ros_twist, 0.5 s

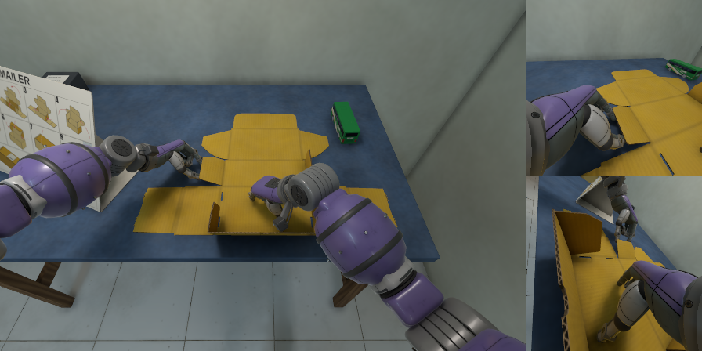R 466 -8 15, 0 -1 -100, 71 70 -1, 62, tips 14 -5 124, 12 101 124, 6 44 73, -10 41 65. L 593 179 29, -8 -60 -80, -100 7 4, 19, tips 15 -23 125, 15 -71 126, 6 -44 74, -10 -40 66. Base. Head 0 52. Camera 135 0 584, 62 0 -79, 0 -100 0

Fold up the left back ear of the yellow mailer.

right_twist: {linear: {x: 0.000, y: 0.000, z: 0.000}, angular: {x: 0.00, y: 0.00, z: 0.00}}
right_gripper: {position: 0.060}
right_thumb: {thumb_x: 0.000, thumb_y: 0.000, thumb_z: 0.000}
right_index: {index_x: 0.000, index_y: 0.000, index_z: 0.000}
right_middle: {middle_x: 0.000, middle_y: 0.000, middle_z: 0.000}
right_ring: {ring_x: 0.000, ring_y: 0.000, ring_z: 0.000}
left_twist: {linear: {x: 0.005, y: -0.056, z: 0.044}, angular: {x: 0.09, y: -0.08, z: 0.11}}
left_gripper: {position: 0.018}
left_thumb: {thumb_x: 0.000, thumb_y: 0.000, thumb_z: 0.000}
left_index: {index_x: -0.001, index_y: 0.001, index_z: -0.002}
left_middle: {middle_x: 0.000, middle_y: 0.000, middle_z: 0.000}
left_ring: {ring_x: 0.000, ring_y: 0.000, ring_z: 0.000}
cmd_vel: {linear: {x: 0.000, y: 0.000}, angular: {z: 0.000}}
head: {pan: 0.00, tilt: 0.00}
